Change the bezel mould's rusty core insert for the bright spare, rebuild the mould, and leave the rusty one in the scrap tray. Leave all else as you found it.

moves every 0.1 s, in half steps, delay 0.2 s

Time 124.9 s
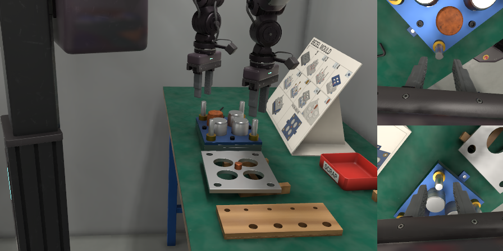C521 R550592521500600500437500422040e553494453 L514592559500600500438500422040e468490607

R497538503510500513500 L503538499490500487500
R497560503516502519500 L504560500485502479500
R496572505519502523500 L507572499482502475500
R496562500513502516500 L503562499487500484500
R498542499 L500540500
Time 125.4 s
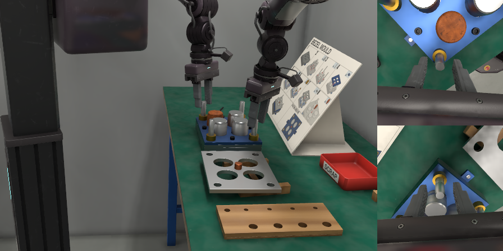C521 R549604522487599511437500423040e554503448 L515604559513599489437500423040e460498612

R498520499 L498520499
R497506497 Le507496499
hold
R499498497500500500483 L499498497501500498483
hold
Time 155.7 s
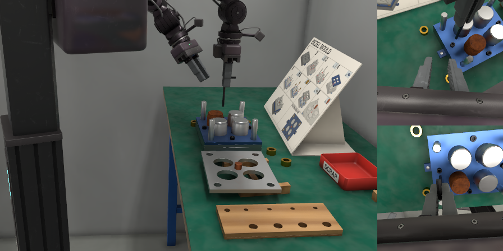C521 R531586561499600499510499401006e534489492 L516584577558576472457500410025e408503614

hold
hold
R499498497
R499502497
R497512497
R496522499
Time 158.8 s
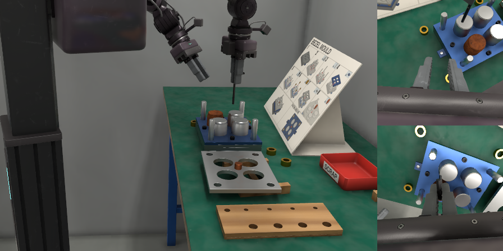C521 R542580551500600500538500407006e542485481 L516584577558576472457500410025e408503614

R529528466498532499500
R510534485498514499500
R502532494500504500500
R500520496
hold
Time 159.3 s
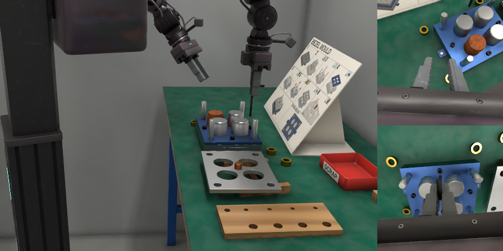C521 R550587543499600499511499401006e546488475 L516584577558576472457500410025e408503614

hold
hold
hold
hold
R498512499
R497524501
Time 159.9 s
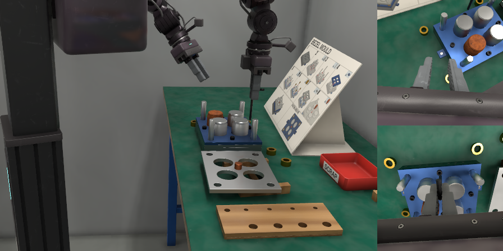C521 R550588543499600499511499401006e546489475 L516584577558576472457500410025e408503614

R497522501501502498500
R498514499
R499510497
R499508497
R499508497
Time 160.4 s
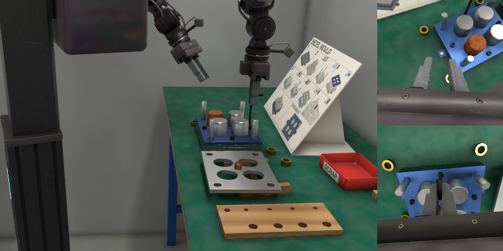C521 R550593543500600499510499401006e546492476 L516584577558576472457500410025e408503614

R499510497
R500512496
hold
hold
R498506495
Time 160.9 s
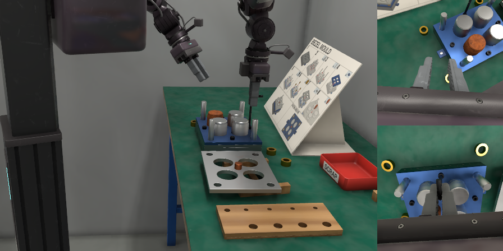C521 R550593543500600500510500401006e546492476 L516584577558576472457500410025e408503614

R499502493
R499500493
R499500493
R497500492
R499502493
R499506497
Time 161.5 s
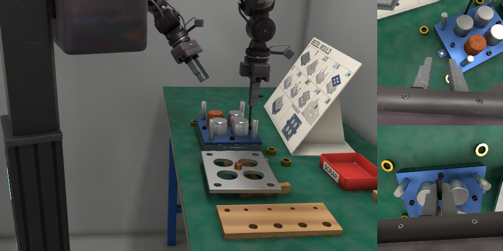C521 R550593543500600500510500401006e546492475 L516584577558576472457500410025e408503614

R498510499
hold
R499502497
hold
hold
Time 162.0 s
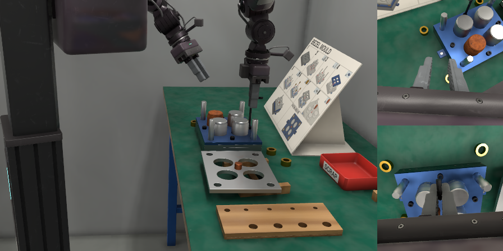C521 R550594543500600499510499401006e546493476 L516584577558576472457500410025e408503614

R498502499502454501500
R497502501502410501500
R496502500500394500500e485472520
R496500500500400500500
R496488499500438500500
R499472497500478500500
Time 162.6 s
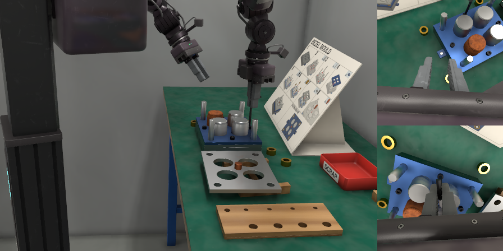C521 R549594544500600500566500425006e544487479 L516584577558576472457500410025e408502614

R499444497
R498424495501500503500 L500496494
R496424494505498509500 L504498484
R493440491511496520500 L509498471
R488474487520492536500e528504440 L519496447
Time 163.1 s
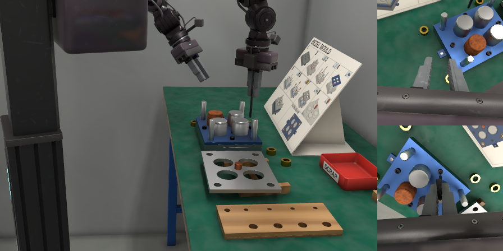C521 R549582544499600500579501439006e544478474 L517584577558576472457500410025e409503615

R483506483528488548500 L529494421e559514513
R480520479532486554500 L535494406e576516513
R480518479534486555500 L537494403e587520509
R480514479532486554500 L532496405e589524503
R480512481530486549500 L527494416e587520498
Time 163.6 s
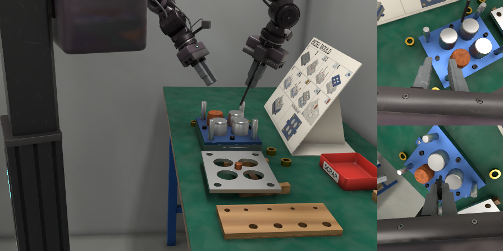C521 R545579540461590521576544452006e552486456 L524583558558576472457500410025e425507617

R484508485522490537500 L519494441
R492504488514494523500 L510496463
R494500493506498511500 L503498482
R494500498
hold
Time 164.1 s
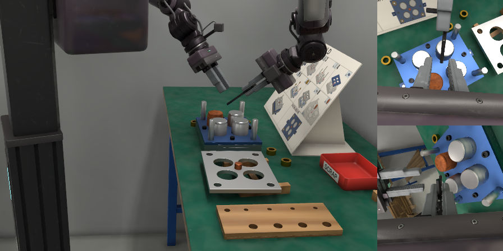C521 R542582536431565532558576472006e554497451 L529582541558576472457500410025e440510616

hold
L506506496500500500491
L512514492
L517520490
L520522487
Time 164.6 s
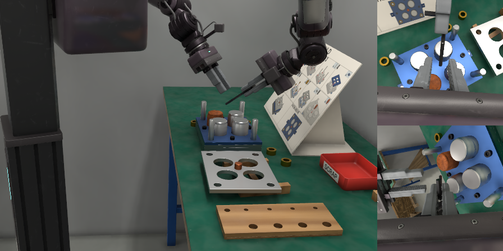C521 R542582537431564532558576472006e554497451 L530583541558576472457500410025e441511616

R499498497 L519520490
L512516492
L505508493
hold
hold
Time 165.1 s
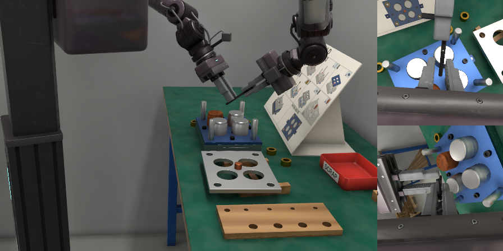C521 R542582536431564532558576471006e554497451 L535589539558576472457500410016e447514614

L498498499500500500484
hold
hold
hold
hold
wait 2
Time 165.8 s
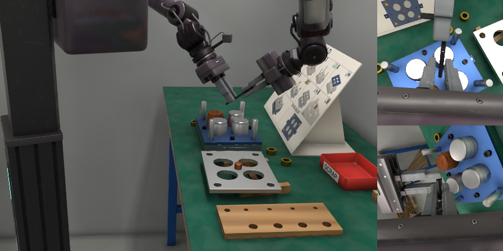C521 R542582537431565533558576472006e554497451 L535589538558576472457500410007e447514614

hold
R497500497500500500519
hold
hold
hold
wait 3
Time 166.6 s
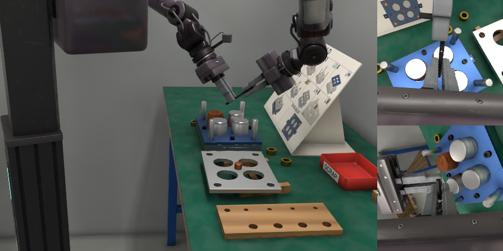C521 R542582537431565533558576472006e554497451 L535589538558576472457500410006e447514614

R499498497
hold
hold
R501494496
R509486493
R522476487
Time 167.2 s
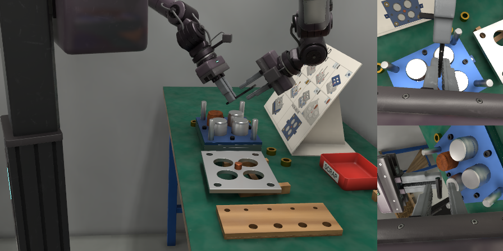C521 R542581536431565533558576472025e554497451 L535589539558576472457500410006e447514614

R538466481498504499500
R534472479490518498500 L496500505502504501500
R517492483481534494500 L488500514506508502500
R504512489473546493500 L476500533510514506500
R500520489466558493500 L461502555519522512500
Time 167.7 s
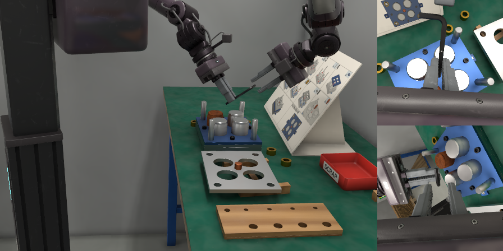C521 R550576532437569536555573458025e554493444 L534589540557577472454501411006e445514615

R498524488462564491500 L450502577524528516500e472458510
R501524487461566489500 L443502587525534519500
R502524486461566489500 L440504595527536519500
R502524484461566491500 L440504596529536520500
R500524483461568491500e503498520 L440506595529536520500
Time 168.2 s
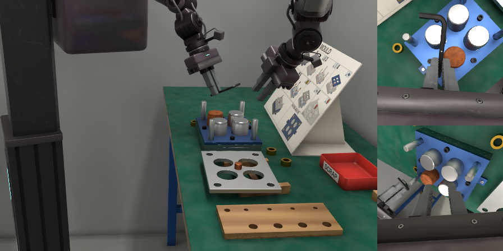C521 R550582529466586539520547414025e554497433 L521590561538590477431511428006e436504617

R499524482461568489500e503492536 L440508595529538520500
R500522478461566489500 L441518593529542520500
R500520478461564491500 L445534588524546520500
R499518480465560490500 L448552581520550519500e511500500
R498514484473550493500 L454566572517554517500e517502500
